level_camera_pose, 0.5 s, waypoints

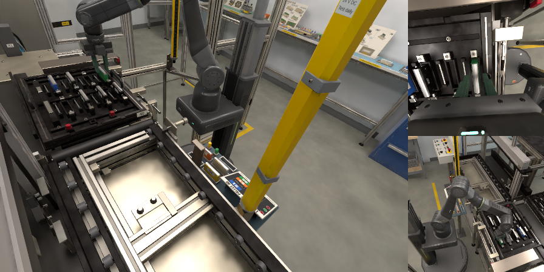R -401 453 878, 0 100 0, 76 0 65, 30. Base. Camera 686, 9 67 74, 99 -13 0
R400613469500600500576500565030 B500500500

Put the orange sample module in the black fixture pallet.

R421605458500600500576500565036
